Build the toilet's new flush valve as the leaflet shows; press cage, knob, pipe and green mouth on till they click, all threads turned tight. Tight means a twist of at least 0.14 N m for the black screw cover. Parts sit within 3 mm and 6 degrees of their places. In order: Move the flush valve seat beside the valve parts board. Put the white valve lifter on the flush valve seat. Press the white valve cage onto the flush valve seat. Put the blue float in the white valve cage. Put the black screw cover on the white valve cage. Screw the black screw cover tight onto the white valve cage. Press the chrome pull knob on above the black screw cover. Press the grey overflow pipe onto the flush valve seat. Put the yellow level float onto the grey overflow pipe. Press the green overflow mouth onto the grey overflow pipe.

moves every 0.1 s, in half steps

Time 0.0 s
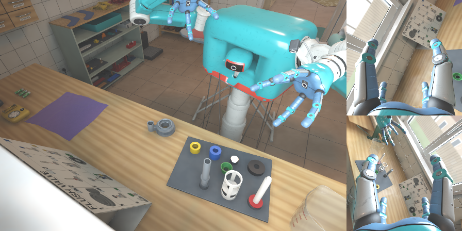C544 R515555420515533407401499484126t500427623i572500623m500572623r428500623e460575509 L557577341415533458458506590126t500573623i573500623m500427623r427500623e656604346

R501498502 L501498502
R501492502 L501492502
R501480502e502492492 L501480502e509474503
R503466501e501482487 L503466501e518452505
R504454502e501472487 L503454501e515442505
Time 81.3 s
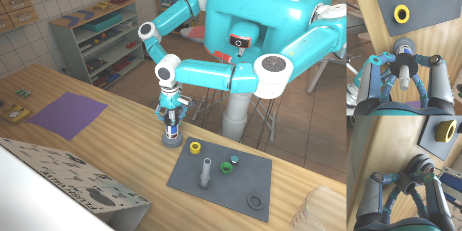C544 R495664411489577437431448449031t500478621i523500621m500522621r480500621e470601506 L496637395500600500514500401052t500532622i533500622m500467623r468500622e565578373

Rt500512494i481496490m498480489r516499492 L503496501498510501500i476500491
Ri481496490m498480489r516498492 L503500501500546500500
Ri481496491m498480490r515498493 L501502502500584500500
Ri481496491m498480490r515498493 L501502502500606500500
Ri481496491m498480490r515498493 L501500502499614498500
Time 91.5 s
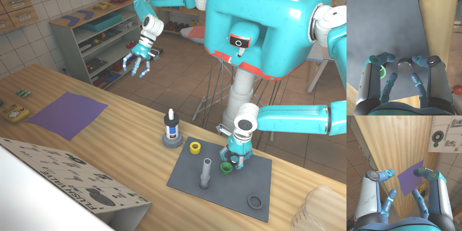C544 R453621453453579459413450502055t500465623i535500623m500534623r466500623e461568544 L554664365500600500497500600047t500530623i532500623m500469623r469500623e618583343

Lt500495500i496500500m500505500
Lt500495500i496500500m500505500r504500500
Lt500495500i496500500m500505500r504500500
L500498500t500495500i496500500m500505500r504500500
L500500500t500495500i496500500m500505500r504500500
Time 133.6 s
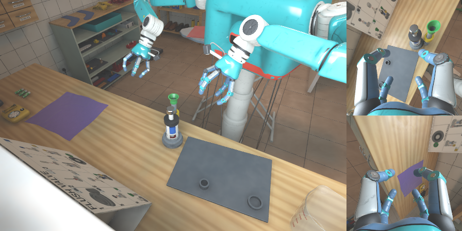C544 R453621453453579459413450502055t500465623i535500623m500534623r466500623e461568544 L528603388448584484447483583080t500547623i546500624m500453623r453500623e605558343

hold
hold
hold
hold
hold
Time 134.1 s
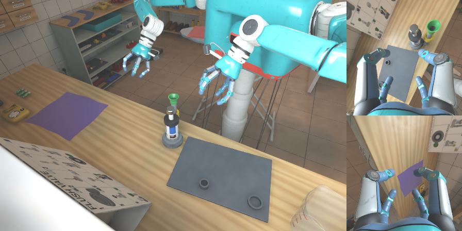C544 R453621453453579459413450502055t500465623i535500623m500534623r466500623e461568544 L528603388448584484447483583080t500547623i546500624m500453623r453500623e605558343

hold
hold
hold
hold
hold
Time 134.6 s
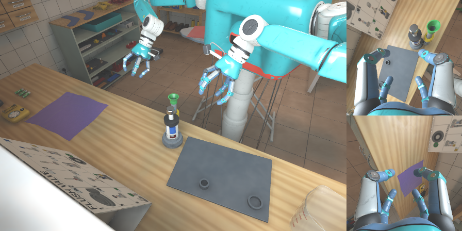C544 R453621453453579459413450502055t500465623i535500623m500534623r466500623e461568544 L528603388448584484447483583080t500547623i546500624m500453623r453500623e605558343

done
